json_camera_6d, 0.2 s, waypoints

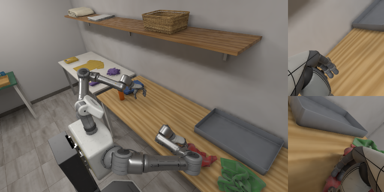R 297 414 1285, 15 81 57, 97 -1 -25, 22, tips 16 34 132, 24 73 135, 6 72 133, -12 73 131. L -35 4 1463, 10 81 58, -90 32 -30, 69, tips 12 -8 134, 25 -93 135, 7 -93 135, -12 -94 131. Base. Camera 1131, -9 -81 -58
{"right": {"position": [0.297, 0.414, 1.285], "rotation": [0.197, -0.586, 0.786, 0.968, -0.008, -0.249], "gripper": 0.022, "thumb": [0.016, 0.034, 0.132], "index": [0.024, 0.073, 0.135], "middle": [0.006, 0.072, 0.133], "ring": [-0.012, 0.073, 0.131]}, "left": {"position": [-0.035, 0.004, 1.463], "rotation": [0.427, 0.493, -0.758, -0.899, 0.320, -0.298], "gripper": 0.069, "thumb": [0.012, -0.008, 0.134], "index": [0.025, -0.093, 0.135], "middle": [0.007, -0.093, 0.135], "ring": [-0.012, -0.094, 0.131]}, "base": [0.000, 0.000, 0.000]}

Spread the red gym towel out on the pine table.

{"right": {"position": [0.300, 0.418, 1.286], "rotation": [0.197, -0.585, 0.787, 0.968, -0.008, -0.249], "gripper": 0.000, "thumb": [0.017, 0.055, 0.125], "index": [0.023, 0.060, 0.131], "middle": [0.006, 0.067, 0.133], "ring": [-0.012, 0.069, 0.131]}, "left": {"position": [-0.034, 0.004, 1.463], "rotation": [0.427, 0.494, -0.758, -0.899, 0.320, -0.298], "gripper": 0.069, "thumb": [0.012, -0.008, 0.134], "index": [0.025, -0.093, 0.135], "middle": [0.007, -0.094, 0.135], "ring": [-0.012, -0.093, 0.131]}, "base": [0.000, 0.000, 0.000]}
